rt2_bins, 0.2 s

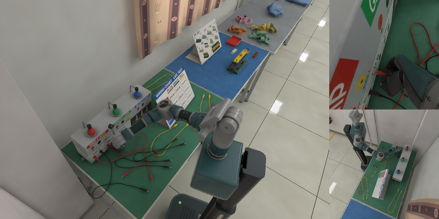R 652 -78 30, 61 33 -72, -28 -76 -58, 0, tips 17 35 105, 19 56 108, 7 45 64, -10 43 56, -22 42 51. Base. Camera 135 476 1249, 19 -62 -76, -94 -35 5

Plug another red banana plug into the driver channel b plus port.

0 132 126 129 128 128 128 255 128 128 128 128 128 128 128 128 127 128 128 128 128 128 128 128 128 128
